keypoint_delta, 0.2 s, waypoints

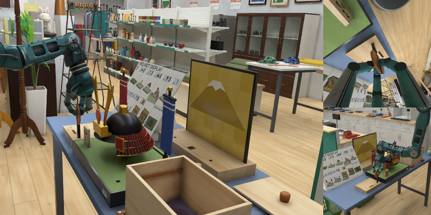R -279 320 1083, -17 93 31, -81 -31 49, 0, tips 0 -7 150, 10 6 152, -5 3 151. Base. Camera 1208, 1 26 97, 100 -5 0

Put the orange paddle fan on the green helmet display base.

R500479500520507488480492512t500520486i469482474m526485477 B500500500
